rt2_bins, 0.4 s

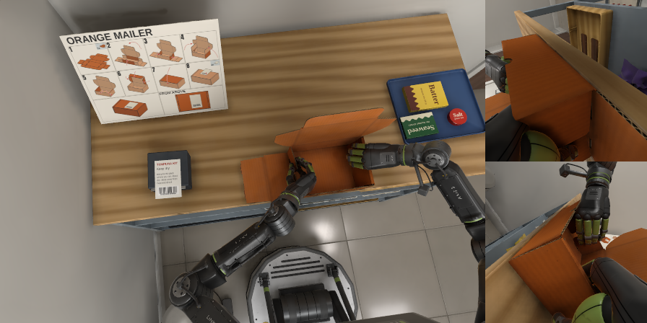R 522 -150 25, 40 19 -90, -10 98 16, 24, tips 16 32 123, 21 72 126, 4 70 126, -13 68 122, -27 67 109. L 519 59 39, 89 7 -46, 0 99 14, 0, tips 17 -40 123, 22 -53 126, 2 -50 124, -12 -49 119, -27 -47 109. Base. Camera 309 257 1026, 24 -4 -97, -13 -99 1

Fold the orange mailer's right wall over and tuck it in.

0 128 129 129 110 128 119 233 128 132 127 128 126 128 128 126 127 129 127 127 128 127 128 128 128 128 128 128 128 255 128 128 128 128 128 128 128 128 128 128 128 128 128 128 128 128 128 128
